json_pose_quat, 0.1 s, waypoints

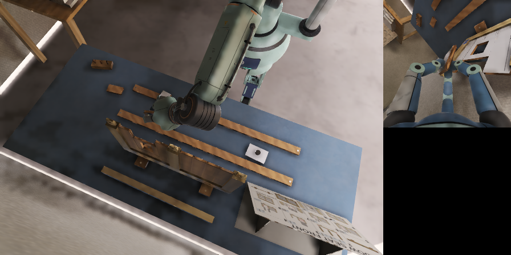R 560 -192 348, -12 -63 -77, 91 25 -34, 4, tips 0 -14 147, 6 6 145, -6 6 145. Base. Camera 822 27 1026, -36 -12 -92, -38 92 3
{"arm": {"position": [0.560, -0.192, 0.348], "rotation": [0.136, 0.530, 0.778, -0.310], "gripper": 0.004, "thumb": [0.000, -0.014, 0.147], "index": [0.006, 0.006, 0.145], "middle": [-0.006, 0.006, 0.145]}, "base": [0.000, 0.000, 0.000]}

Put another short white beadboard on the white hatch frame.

{"arm": {"position": [0.574, -0.180, 0.375], "rotation": [0.162, 0.635, 0.711, -0.257], "gripper": 0.000, "thumb": [0.000, 0.000, 0.139], "index": [-0.006, -0.003, 0.137], "middle": [0.006, -0.003, 0.136]}}
